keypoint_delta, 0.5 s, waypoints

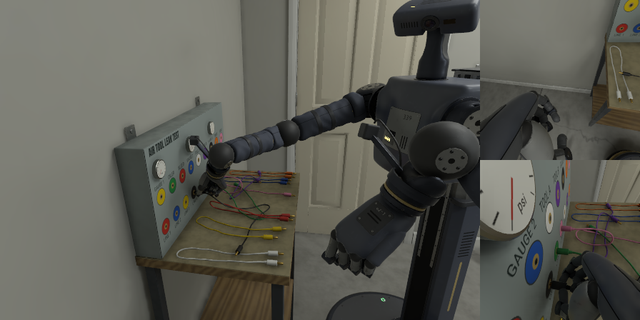R -160 441 863, -62 79 1, 34 26 90, 0, tips 13 39 104, 18 61 108, 6 45 63, -10 42 56, -22 41 51. L 175 328 403, 16 89 42, 90 -30 32, 11, tips 17 -28 106, 18 -65 108, 7 -43 75, -10 -40 66, -22 -39 60. Base. Camera 1369, -2 35 94, 100 5 0

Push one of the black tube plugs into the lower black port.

R487500506500500499500500499t509522484i507470478m500500500r500502499l500500500 L496502500505497502497500499t500501500i500499500r500500501l500500500 B500500500
